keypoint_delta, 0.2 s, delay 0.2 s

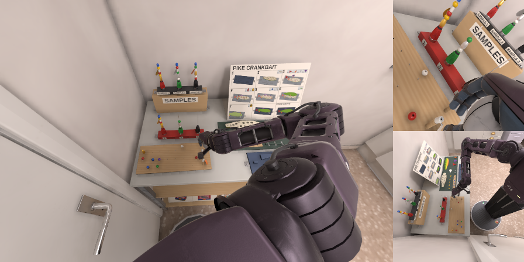R 33 579 331, 0 100 0, -42 0 91, 20, tips 12 23 105, 20 56 106, 6 56 105, -8 34 55, -18 33 50. Base. Head -34 54. Camera 668, 0 81 59, 100 0 0

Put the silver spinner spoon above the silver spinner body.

R494525498501499495498499503t500500500i500500500m500500500r500500500l500500500 B500500500
